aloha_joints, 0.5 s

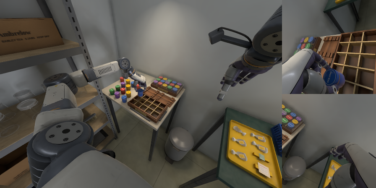R joints 117 21 -85 101 -99 93 -101, 519 -1 335, 0 0 -100, 100 0 0, 96, tips 15 -12 123, 21 106 124, 4 106 125, -13 107 122, -28 104 102. L joints 64 78 -61 94 105 -63 -36, 528 405 119, 0 0 -100, -69 72 1, 22, tips 15 -22 125, 15 -73 125, 6 -45 63, -10 -41 56, -22 -41 52. Torso joints 643. Base. Camera 115 54 544, 58 49 -65, 64 -77 0
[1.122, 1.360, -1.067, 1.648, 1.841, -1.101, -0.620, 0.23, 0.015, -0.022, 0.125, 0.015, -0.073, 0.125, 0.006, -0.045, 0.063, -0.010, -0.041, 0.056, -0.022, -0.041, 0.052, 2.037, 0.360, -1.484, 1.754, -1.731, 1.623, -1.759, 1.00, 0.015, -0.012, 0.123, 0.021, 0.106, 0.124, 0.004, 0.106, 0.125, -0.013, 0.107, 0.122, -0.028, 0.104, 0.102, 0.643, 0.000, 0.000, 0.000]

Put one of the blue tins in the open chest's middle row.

[1.091, 1.384, -1.083, 1.771, 1.773, -1.018, -0.481, 0.07, 0.016, -0.033, 0.123, 0.016, -0.061, 0.123, 0.006, -0.045, 0.063, -0.010, -0.042, 0.056, -0.021, -0.041, 0.051, 2.038, 0.361, -1.484, 1.756, -1.731, 1.623, -1.758, 1.00, 0.015, -0.012, 0.123, 0.021, 0.106, 0.124, 0.004, 0.106, 0.125, -0.013, 0.107, 0.122, -0.028, 0.104, 0.102, 0.643, 0.000, 0.000, 0.000]
